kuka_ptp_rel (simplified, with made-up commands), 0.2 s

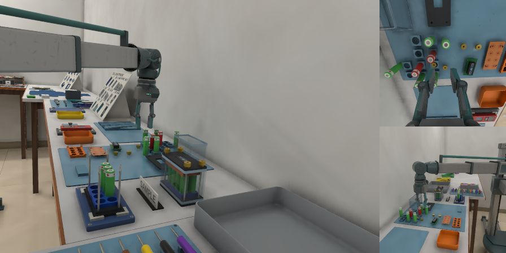R joints 54 93 211 210 0 -94 -53, 567 -710 901, 0 0 -100, 1 100 0, 32. Torso joints 586. Base. Camera -307 -379 1086, 84 -50 -19, -50 -86 9

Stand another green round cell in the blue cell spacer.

PTP_REL {A1 -0.75, A2 -0.26, A3 13.4, A4 13.4, A5 0.01, A6 0.27, A7 0.75}
